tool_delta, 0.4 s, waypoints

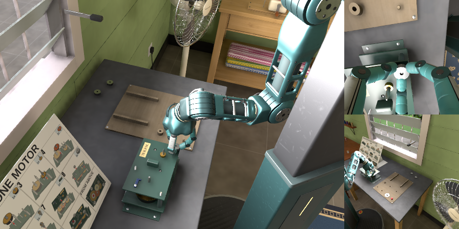R 84 800 675, 0 100 -1, 60 -1 -80, 18, tips 0 -17 151, 15 9 151, -15 9 151. Base. Camera 892, 6 70 71, 100 -9 0

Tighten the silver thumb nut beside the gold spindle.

R499500498501501539502t500498500i501501500m498501500 B501500500
